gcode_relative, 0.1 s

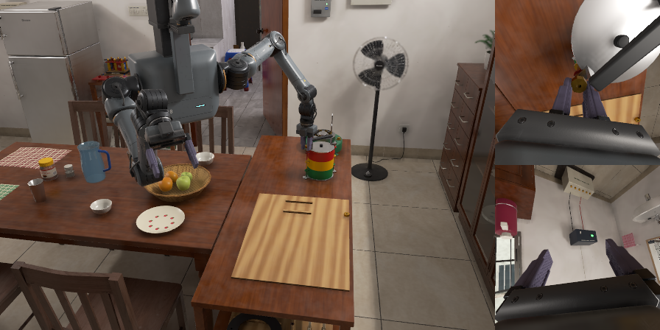R 674 -225 621, 78 0 -62, 0 100 0, 94. L -27 651 187, 1 0 -100, 88 48 1, 23. Base. Camera 1670 -490 1144, -80 38 -46, 44 90 -3

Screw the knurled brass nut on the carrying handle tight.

T2 G91 G1 X-2.1 Y0.0 Z0.0 A0.0 B0.0 C-12.5 S0.0
